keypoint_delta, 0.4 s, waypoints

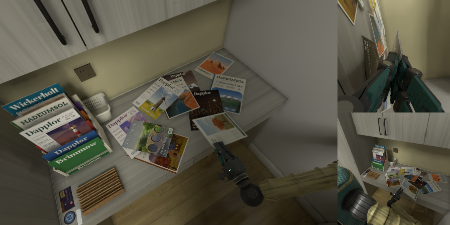R 176 803 338, -40 4 91, 37 -90 21, 3. Base. Camera 909, -6 83 56, 100 7 0

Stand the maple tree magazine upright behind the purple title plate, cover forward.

R566401543479495489486513494 B500500500
